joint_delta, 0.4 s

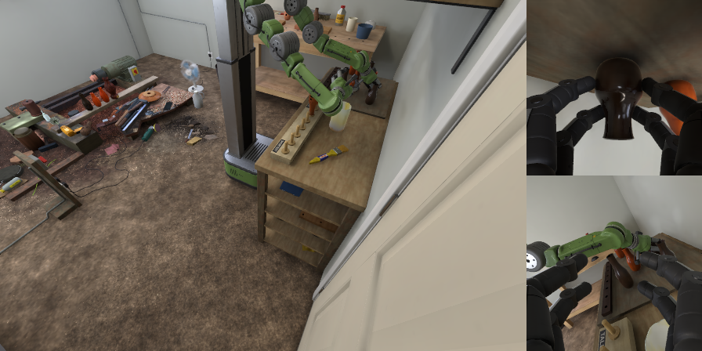R joints 20 33 24 14 135 -137 61, 583 -124 1054, 2 100 0, 86 -1 -50, 55, tips 18 -35 147, 18 35 147, -18 35 147, -18 -35 147. L joints -2 26 7 46 -23 -62 -10, 701 308 858, 50 50 -71, -71 71 0, 47, tips 19 35 146, 18 -28 147, -18 -16 147, -18 26 147. Torso joints 811. Base. Camera 721 -1198 1514, -31 59 -75, 88 48 1

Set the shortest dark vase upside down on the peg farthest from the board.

R499499501501499501500501t500500500i500500500m500500500r500500500 L501494507508507492495480t500476494i500531488m500527485r500471488 B500500500
